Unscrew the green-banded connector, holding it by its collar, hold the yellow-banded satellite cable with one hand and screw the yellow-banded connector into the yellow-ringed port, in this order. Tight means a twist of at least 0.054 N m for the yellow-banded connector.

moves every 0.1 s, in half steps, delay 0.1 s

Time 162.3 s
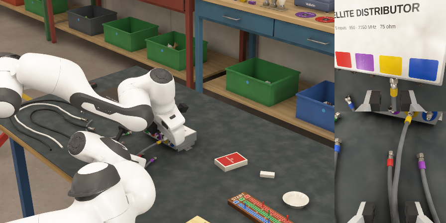C526 R462731646541560568586500448034e463677500 L489720675503593538564527428021e375646623

R499496499 L473424541498506459524
R493484490 L471430545499504460500
R485468478500500500503 L474440540497504464500
R490460460e513470458 L480454529500504473500
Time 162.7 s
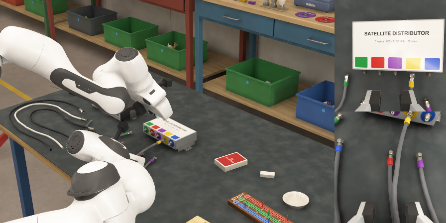C526 R461728643541560568586500448034e464674497 L484705683532588535566506425032e363628625

R501458442500500500504e517468441 L486466523499502482500
R522464426e519466426 L495482510499500490500
R535474417e515468416
R542478413e512472410
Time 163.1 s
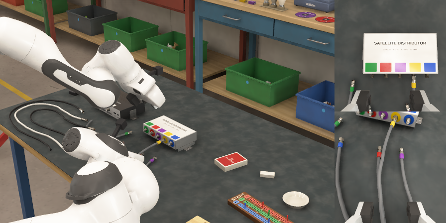C526 R464720628541560569586500448038e467667482 L482700687540585535566500425045e359624626

R544478411500500500504e507474410 L500500500
R542478413e500474411
R544478411e494474411
R540480420499500501500e489476420
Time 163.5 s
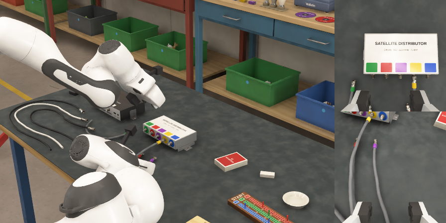C526 R473715608542559569586500448042e468661462 L482700687540585535566500425045e359624626

R534484431499500501503e489482432
R526486446e487486447
R522490458e489488461 L500500500
R511494479e495494480
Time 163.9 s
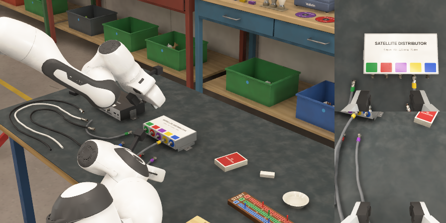C526 R479711596541560569586500448045e465658450 L482700687540585535566500425045e359624626

hold
R500500500
hold
hold
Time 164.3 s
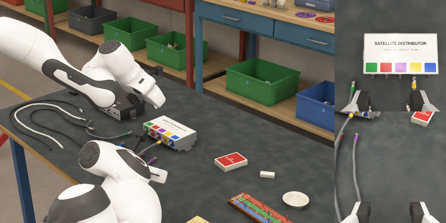C526 R480711595541560568585500448045e465658449 L482700687540585535566500425045e359624626

L500500500
hold
hold
hold
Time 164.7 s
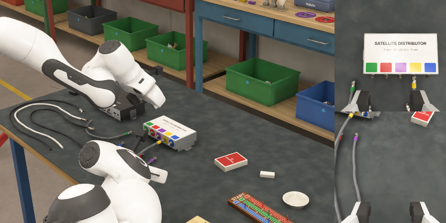C526 R480711595541560568586500448045e465658449 L482700687540585535566500425045e359624626

hold
hold
hold
